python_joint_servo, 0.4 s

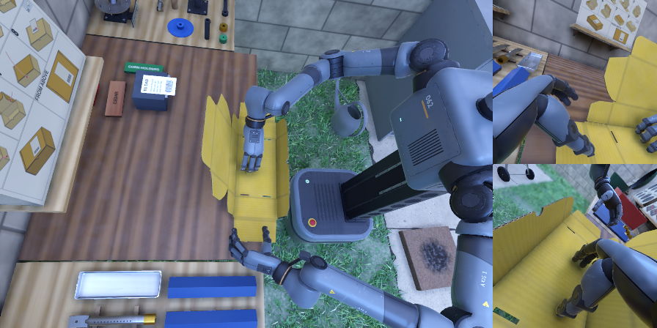R joints 42 32 -40 92 76 -73 -41, 570 -25 778, 2 2 -100, 4 100 2, 81, tips 16 -3 123, 28 94 125, 6 94 124, -17 95 121. L joints 21 78 -38 105 125 -13 14, 600 249 827, 16 -84 -52, -99 -15 -7, 79, tips 17 7 123, 27 -88 125, 6 -88 124, -16 -89 121. Torso joints 560. Base. Camera 739 359 1636, -16 -38 -91, -99 3 16
right.servo_j([0.738, 0.562, -0.694, 1.603, 1.331, -1.269, -0.724])
right.gripper.move(0.081)
right.move_thumb(0.016, -0.003, 0.123)
right.move_index(0.028, 0.094, 0.125)
right.move_middle(0.006, 0.094, 0.124)
right.move_ring(-0.017, 0.095, 0.121)
left.servo_j([0.372, 1.357, -0.672, 1.826, 2.176, -0.219, 0.240])
left.gripper.move(0.079)
left.move_thumb(0.017, 0.007, 0.123)
left.move_index(0.027, -0.088, 0.125)
left.move_middle(0.006, -0.088, 0.124)
left.move_ring(-0.016, -0.089, 0.121)
torso.move(0.560)
base.move(0.000, 0.000, 0.000)

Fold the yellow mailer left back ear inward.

right.servo_j([0.724, 0.557, -0.692, 1.581, 1.346, -1.256, -0.755])
right.gripper.move(0.078)
right.move_thumb(0.016, 0.000, 0.123)
right.move_middle(0.006, 0.094, 0.125)
left.servo_j([0.799, 1.226, -1.101, 1.585, 2.047, -0.116, 0.541])
left.gripper.move(0.067)
left.move_thumb(0.017, -0.005, 0.124)
left.move_index(0.027, -0.084, 0.124)
left.move_middle(0.006, -0.084, 0.124)
left.move_ring(-0.016, -0.086, 0.121)
